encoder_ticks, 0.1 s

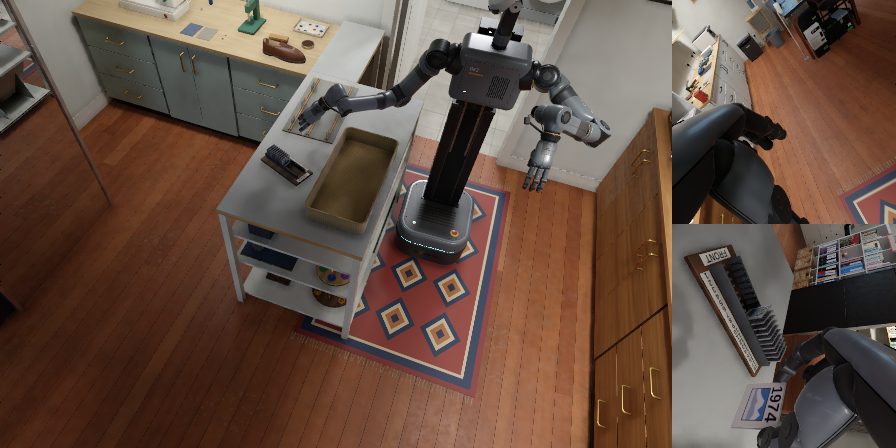R joints -8 23 41 100 1 -64 -22, 331 -731 136, -24 -52 -82, 91 -41 0, 30, tips 17 13 123, 26 76 125, 6 44 70, -13 40 62. L joints 45 60 -23 124 54 -96 52, 570 207 380, 0 0 -100, -100 0 0, 96, tips 17 13 122, 29 -106 123, 6 -107 125, -18 -107 121. Torso joints 734. Base. Camera 1910 -186 1583, -59 -13 -79, -29 96 6
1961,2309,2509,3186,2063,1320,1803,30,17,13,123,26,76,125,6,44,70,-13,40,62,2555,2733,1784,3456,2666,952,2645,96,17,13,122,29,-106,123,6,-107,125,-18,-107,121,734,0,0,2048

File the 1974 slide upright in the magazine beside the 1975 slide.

2057,2351,2464,3075,2003,1318,1852,15,18,17,123,26,72,124,6,44,71,-13,40,62,2556,2733,1784,3455,2666,951,2645,96,17,13,122,29,-106,123,6,-107,125,-18,-107,121,734,0,0,2048
